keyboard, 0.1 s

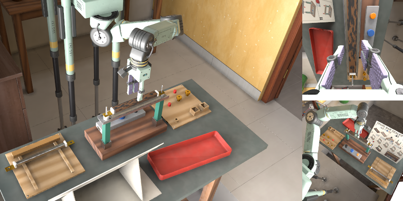R 30 889 1024, 0 100 1, -57 -1 82, 39. Base. Camera 1166, 7 67 74, 100 -10 0

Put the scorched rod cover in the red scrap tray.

> d1 f11
